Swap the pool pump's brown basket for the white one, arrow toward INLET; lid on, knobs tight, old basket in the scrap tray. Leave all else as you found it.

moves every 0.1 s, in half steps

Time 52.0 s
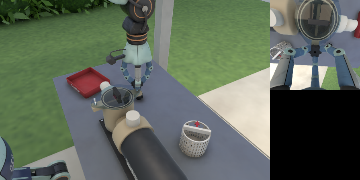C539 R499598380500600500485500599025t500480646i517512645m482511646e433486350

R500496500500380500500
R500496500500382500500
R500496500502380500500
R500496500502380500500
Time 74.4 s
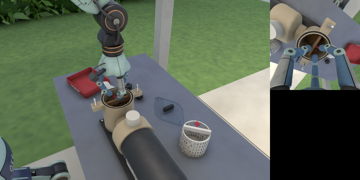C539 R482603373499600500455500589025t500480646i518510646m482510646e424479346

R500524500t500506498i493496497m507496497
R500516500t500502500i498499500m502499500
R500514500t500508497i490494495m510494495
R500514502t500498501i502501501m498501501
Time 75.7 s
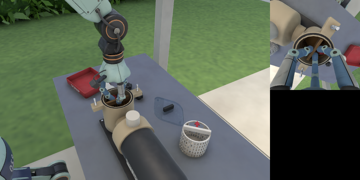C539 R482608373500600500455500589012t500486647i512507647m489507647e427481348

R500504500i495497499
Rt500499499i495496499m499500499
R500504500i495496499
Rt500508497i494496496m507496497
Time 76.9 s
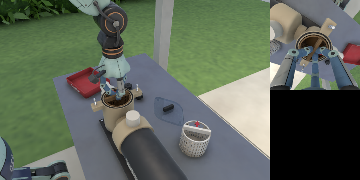C539 R482602372500600500455500589005t500486646i506505646m492506645e425480347

R500436500
R500434500
R500436500
R500434500i485486487m515488489
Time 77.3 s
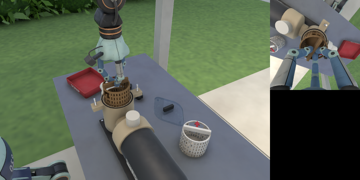C539 R482589372500600500455500589005t500486646i506505646m492506645e417475343

R500440500
R500452500
R500474500
R500492500
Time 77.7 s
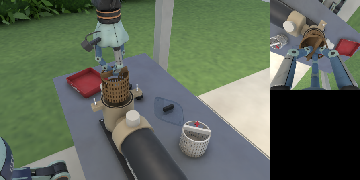C539 R482579372500600500455500589005t500486646i506505646m492505645e413473341

hold
Ri486486488m514488489
R500498502
R494486511500502500500
R486476526500506500500
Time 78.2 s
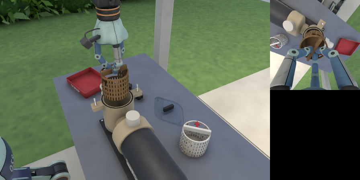C539 R481577374500600500456500590005t500486646i506505646m492505645e412473341

R468480550500508500500
R453494574500510500500
R446506587500514500500
R445512592500514500500
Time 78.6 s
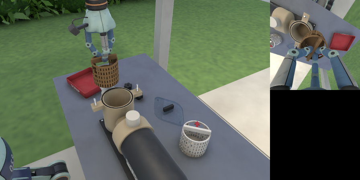C539 R470577391500600500464500593005t500486646i506505646m492505645e410472343

R445518592500514500500i487485488m513488489
R445522590500514500500
R445526592502514500500
R445530590502514500500
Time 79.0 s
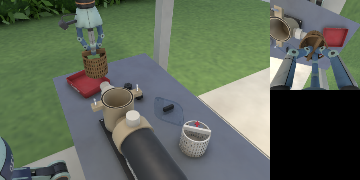C539 R458582411500600499474501597005t500486647i507504645m492505645e411474350

R448534589502512500500
R448538589502512502500t500517491i487486489m512488490
R451544585502514502500
R452554580502514500500
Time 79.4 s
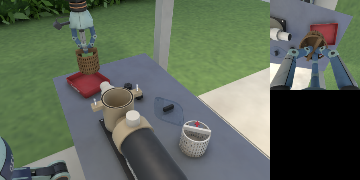C539 R447591430500600499484501599005t500486647i507504645m492505645e413480363

R458566569502514500500
R467574556500512500500
R482572535500510500500
R493560515502508500500
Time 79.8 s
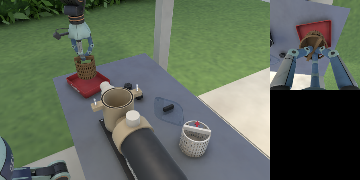C539 R441606440499600499492501600005t500486647i507504645m492505645e415488376

R498532502
Ri488485490m511488491
hold
hold
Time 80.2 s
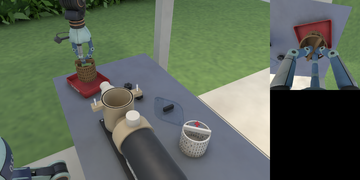C539 R440609440499600500493500600005t500485647i506504646m492505645e416490378

R499516506
R498532510
R498538508
R499536504
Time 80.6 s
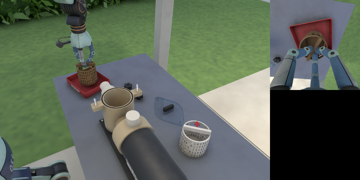C539 R440615441499600500493500600005t500485647i506504646m492505645e417493381

R498530500t500518490i489485490m510488491
R500522500
R500510498
hold
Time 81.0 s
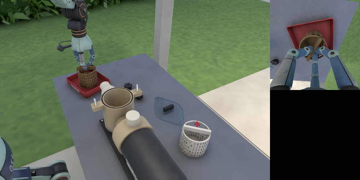C539 R440619441499600500493500600005t500485647i506504646m492504645e418495383

hold
R500504500
Rt500514493i492489493m508492494
R500502500t500505498i497496498m503497498
R500500500t500499500i501501500m499501500
Rt500497500i503502500m497501500
R500500500t500495500i505502500m495502500
Rt500491499i514507500m489505501
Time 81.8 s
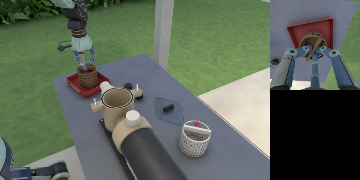C539 R440619442499600500493500600013t500481647i510506646m489507645e418495383

R500496498m489506502
R500484498t500497500i509505501m493504502
R500470500t500501500i503502501
R508460502500502500500
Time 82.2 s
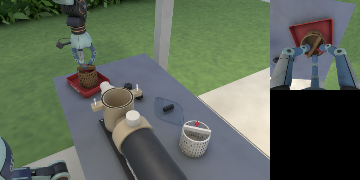C539 R440614441499600500494500600031t500476646i520512646m480511647e417494381

R521456498500504500500t500501500
R550458486500506500500
R578460472500508500500
R591468457500508500500
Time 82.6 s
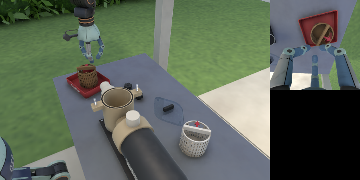C539 R453605437499600500498500600030t500477646i520512647m480511647e419491376

R593474449500508500500
R592480442500508500500
R591484438500508498500
R588486435498508498500
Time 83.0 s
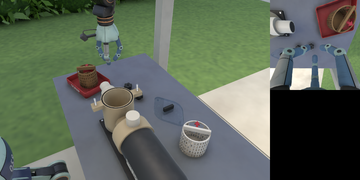C539 R473601424499600501505499600030t500477646i520512647m480511647e426490369

R588486433498508500500
R589488431500508500500
R585492431500508500500
R585492429498508500500
